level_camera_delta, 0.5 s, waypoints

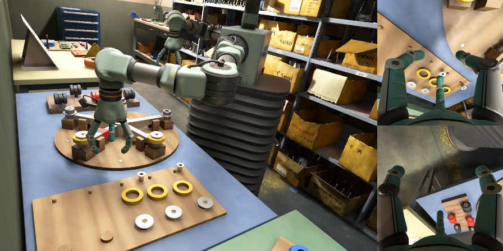R -58 324 1464, 0 100 0, -38 0 -93, 142, tips 0 -82 147, 71 41 147, -71 41 147. L -183 408 677, 0 100 0, -22 0 98, 71, tips 0 43 146, 37 -22 147, -37 -22 146. Base. Camera 523, 5 42 91, 99 -12 0

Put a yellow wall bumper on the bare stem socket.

R500500500 L585558399499505500500t500500500i499501500m501500501 B500500500
